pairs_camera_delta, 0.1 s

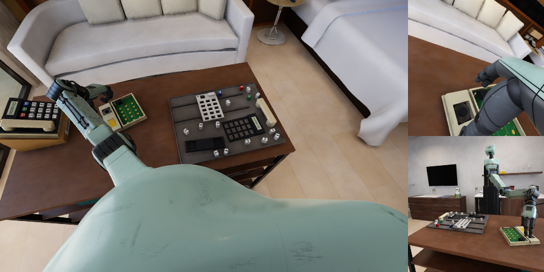R -518 -160 887, -6 47 88, 21 -86 47, 115, tips 20 -12 148, 30 123 150, 8 124 150, -13 48 80. Base. Head -20 60. Camera 1567, 0 -49 -87

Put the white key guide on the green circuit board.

position x=+0 y=+0 z=+0 grip=-1 thumb thumb_x=+0 thumb_y=+0 thumb_z=+0 index index_x=+1 index_y=+2 index_z=-1 middle middle_x=+0 middle_y=+2 middle_z=+0 ring ring_x=+0 ring_y=+0 ring_z=-1
